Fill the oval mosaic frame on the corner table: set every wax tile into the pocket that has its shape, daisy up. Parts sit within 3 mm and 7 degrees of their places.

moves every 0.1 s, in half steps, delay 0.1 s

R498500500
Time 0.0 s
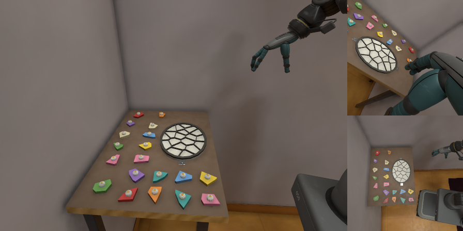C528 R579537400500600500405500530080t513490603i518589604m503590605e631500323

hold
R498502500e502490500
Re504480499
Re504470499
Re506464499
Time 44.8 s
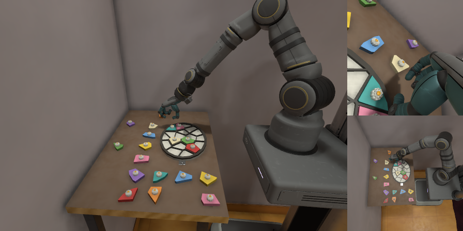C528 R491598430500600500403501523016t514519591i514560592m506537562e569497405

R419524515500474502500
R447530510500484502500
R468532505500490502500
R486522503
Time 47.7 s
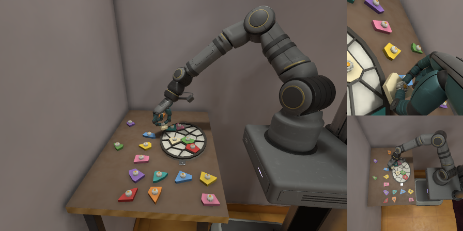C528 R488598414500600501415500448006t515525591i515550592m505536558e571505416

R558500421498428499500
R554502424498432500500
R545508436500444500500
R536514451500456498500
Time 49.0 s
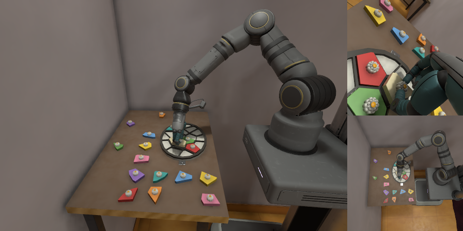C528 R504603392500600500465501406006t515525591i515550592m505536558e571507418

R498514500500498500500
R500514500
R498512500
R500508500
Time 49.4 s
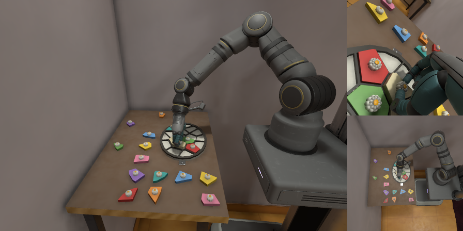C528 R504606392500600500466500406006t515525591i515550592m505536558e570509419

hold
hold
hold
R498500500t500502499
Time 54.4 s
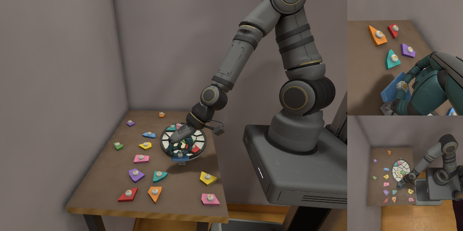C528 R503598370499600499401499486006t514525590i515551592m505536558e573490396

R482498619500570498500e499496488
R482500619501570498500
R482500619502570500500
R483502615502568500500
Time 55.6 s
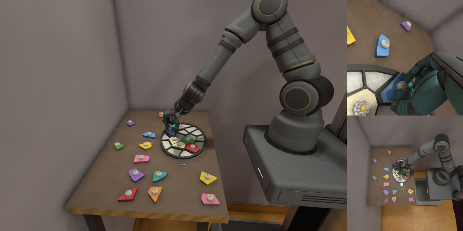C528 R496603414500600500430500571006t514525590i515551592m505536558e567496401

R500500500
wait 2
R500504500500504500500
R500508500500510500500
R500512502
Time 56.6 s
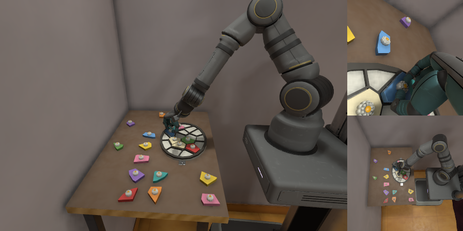C528 R496605414500600500433500574006t514525590i515551592m505536558e564498402

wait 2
R500500500
hold
Rt500501500
Ri500499500
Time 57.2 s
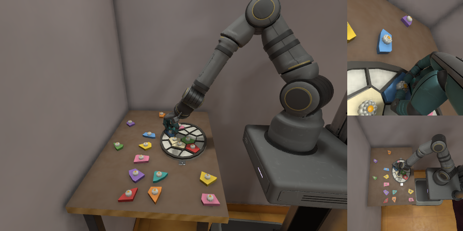C528 R496607414500600500433500574006t514525590i515551592m505536558e564498403

R500502500t500499500i500501500
Rt500498500
R500498502t500497500i500502500
R500492502t500497500i500503500
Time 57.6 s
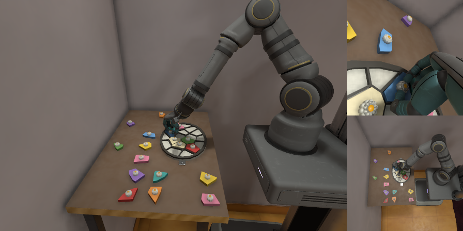C528 R496607414500600500433500574008t514523591i515552592m505536558e564498403

R498482500t499495500i499508500m500500501
R486466493500494500500m500500502
R474454484500488500500t499498500m500500503
R451458466500476500500m500500503
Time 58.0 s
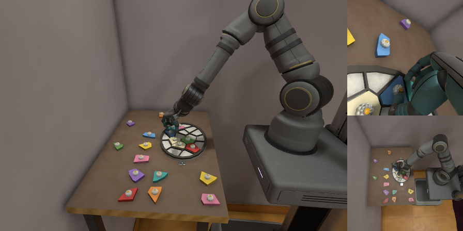C528 R494602413500600500430500572016t514518591i514559592m505536560e566496400

R433472452500466500500
R418490439500458500500e468524512
R411502434500454500500m500500501
R420514440500458500500
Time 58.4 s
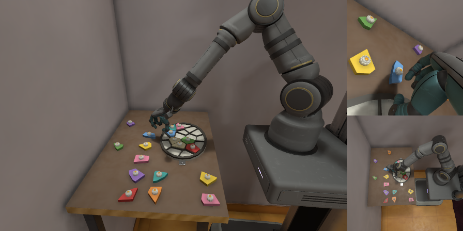C528 R481599403500600500415500553016t513519591i514560592m505536562e561499401

R435524451500466500500
R458530469500478500500
R475532481498488500500
R488522493
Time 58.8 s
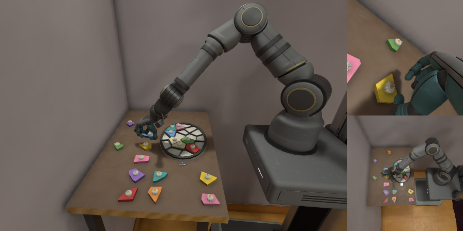C528 R472603396501600500408500539016t513519591i514560592m505536562e555504402

hold
hold
hold
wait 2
R502514500500500502500t501505500i501494500
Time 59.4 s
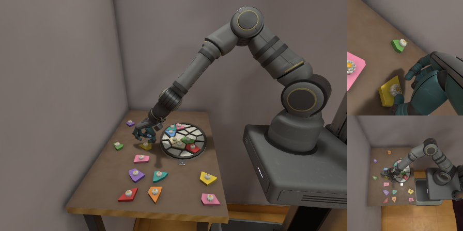C528 R471605396500600500408500538016t513519591i514560592m505536562e553506403

R501526498
R501526498i501494500
Ri501494500
Rt500502500i500494500
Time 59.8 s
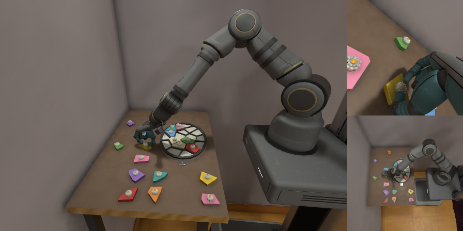C528 R471608395499600500408500538010t514523591i515554592m505536562e552508403

Ri500494500
Rt500499500i500499499
R500498500t500501499i500498498m500500499
R500490500m500500498
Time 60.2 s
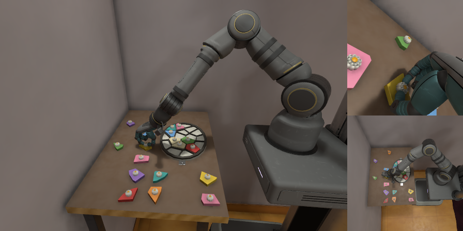C528 R471609395499600500408499538007t514523591i515550593m505536562e552508404

R502480501t501503499i501497499m500500497
R510466506500508500500
R519456510500516500500m500500498
R535454517500532500500t500502499m500500498
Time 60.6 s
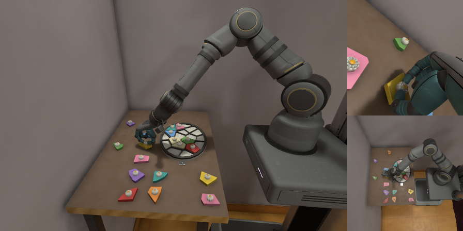C528 R472606396499600500408499539006t515524590i515550592m505536560e553506403

R552460521500544500500e535462482
R566474528500558500500
R578488533500566498500
R582496536500572498500
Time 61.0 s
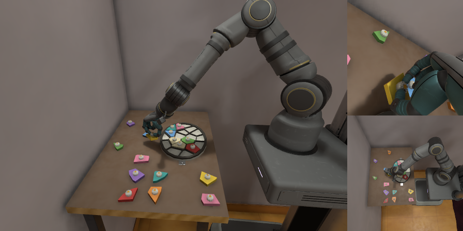C528 R480599399499600500421499561005t515525590i516550592m505536558e559499399

R583500538501572498500
R580500537502570500500
R575502532500566500500
R564508526500556500500
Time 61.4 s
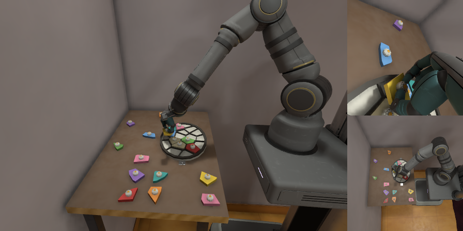C528 R495598406499600500454499589005t515525590i516550592m505536558e563495396

R550514521500546498500
R532522515500530498500
R519528510500518498500
R507522504
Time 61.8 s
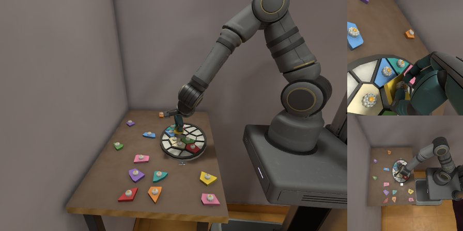C528 R505601410499600500484500599005t515525590i516550592m505536558e562495396

hold
hold
hold
R500502500500502500500
R500506502
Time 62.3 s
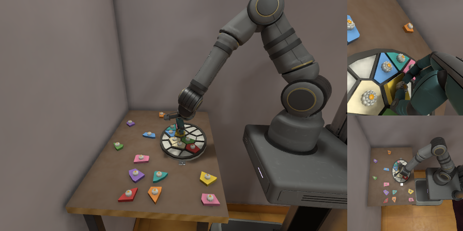C528 R505603410500600500486500599005t515525590i516550592m505536558e561496396

R499510502500502498500
R498512500
R498514500
R500512500
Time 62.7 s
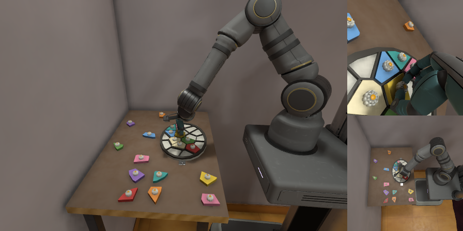C528 R505605411501600500487500599005t515525590i516550592m505536558e560497397

R500508500
hold
hold
R500500502
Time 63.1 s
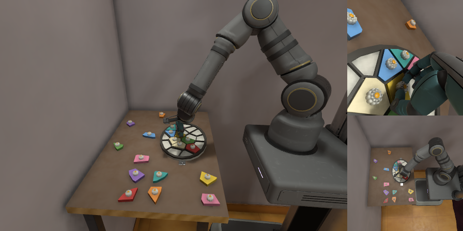C528 R505606410501600500487500599005t515525590i516550592m505536558e559498398

hold
Rt499501500
Rt500501500i500499500
R500502500t500499500i500501500
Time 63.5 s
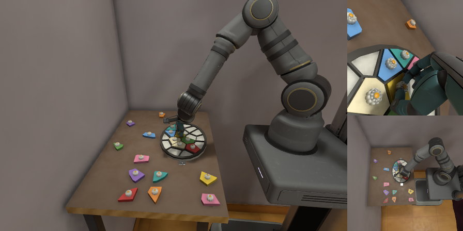C528 R505606410501600500487500599005t515525591i516550592m505536558e559498398

Rt500499500
R498498500t500498500i500502500
R498492500t500497500i500503499
R498482500t499494500i499507500m500500501
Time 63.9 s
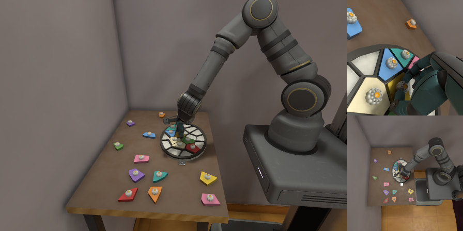C528 R505606410501600500487500599008t515523591i516552593m505536558e559498398

R487466499500498500500i499508499m500500503
R472454496500494500500t500498500e518488496
R444458490500488500500m500500503
R423474485500482500500t500501500i499500500
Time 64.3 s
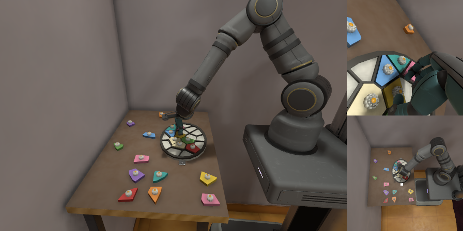C528 R503601410500600500486500599017t514518591i515560592m505536560e561497397

R400490478500476500500
R387496475500474500500
R381500472500472500500m500500501
R377500473500472502500
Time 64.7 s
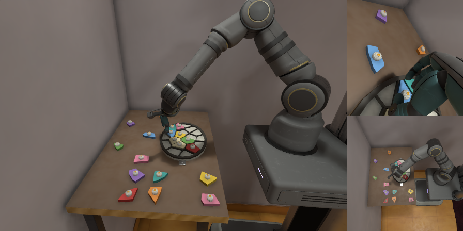C528 R484598406501600500471500596016t514519591i514560592m505536562e552504398

R377500473500472502500
R377500473499472502500
R381504474499472502500
R389508474500472502500
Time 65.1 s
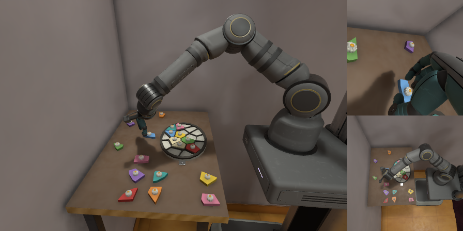C528 R465598401501600500457500590016t514519591i514560592m505536562e544512397

R407516478500476502500
R427522484500482502500
R451530491500488502500
R470532495
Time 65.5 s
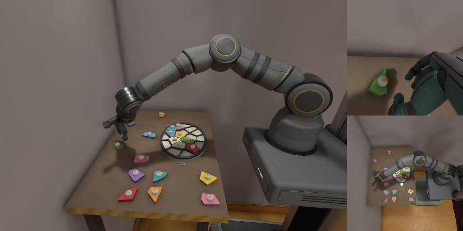C528 R448601397501600500444501583016t514519591i514560592m505536562e535525393

R485522497
hold
R500502500
hold
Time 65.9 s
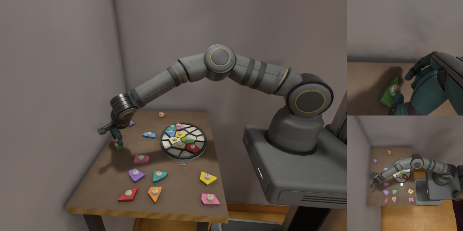C528 R444605396501600500442500581016t514519591i514560592m505536562e533530391

hold
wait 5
R502514500t501505500i501495500
R501526498499500502500
R501526498i501495500
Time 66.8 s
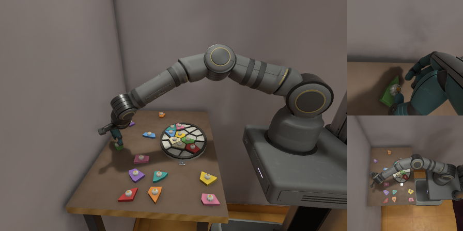C528 R444606396500600500442500581013t514521591i514557592m505536562e533531391

Ri500495500
Rt500502500i500495500
Ri501495500
Rt499500500i500499500
